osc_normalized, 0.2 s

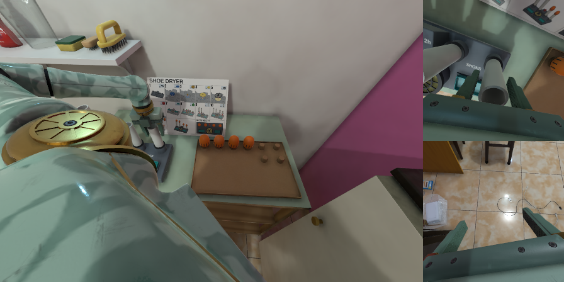R -203 -455 516, -41 -42 -81, -84 51 16, 110. L 209 559 936, 0 0 -100, 80 -60 0, 55. Base. Head 50 49. Camera 109 60 1392, 43 50 -75, 76 -65 0

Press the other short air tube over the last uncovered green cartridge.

[0.000, 0.000, 0.000, 0.000, 0.000, 0.000, -1.00, 0.000, 0.000, 0.000, 0.000, 0.000, 0.000, -0.03, 0.000, 0.000, 0.000, 0.000, 0.000]
